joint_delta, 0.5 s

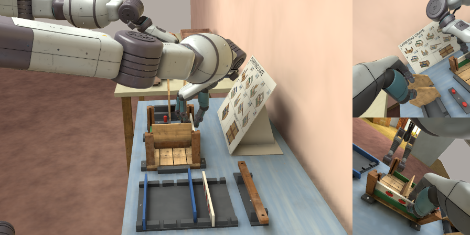R joints 103 -4 -85 35 108 -104 -125, 765 117 91, -4 1 -100, -97 25 4, 1, tips 22 46 153, 30 68 154, 6 68 154. L joints 90 70 -66 102 68 -49 19, 774 412 208, 6 -1 -100, -96 26 -6, 22, tips 22 -37 153, 29 -79 155, 5 -79 154. Torso joints 408. Base. Camera 353 -1053 623, 27 88 -38, 95 -30 -3

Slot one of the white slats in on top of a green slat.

R495496500492494504494501t500499500i500501500m500501500 Lt500500500i500500500m500501500
